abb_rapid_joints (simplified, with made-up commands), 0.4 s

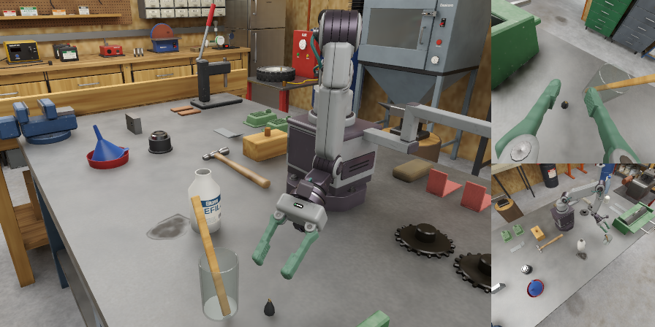R joints -41 62 126 -158 64 3, 413 257 106, 80 24 -55, 29 -96 1, 42. Camera 754 644 519, -54 -74 -40, -81 59 0
MoveAbsJ [-40.6,61.9,126.3,-157.8,64.3,2.9], v10, fine, tool0;
g_MoveTo 42.4;

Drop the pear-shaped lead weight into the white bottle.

MoveAbsJ [-40.2,71.9,118.4,-158.5,65.7,4.6], v150, fine, tool0;
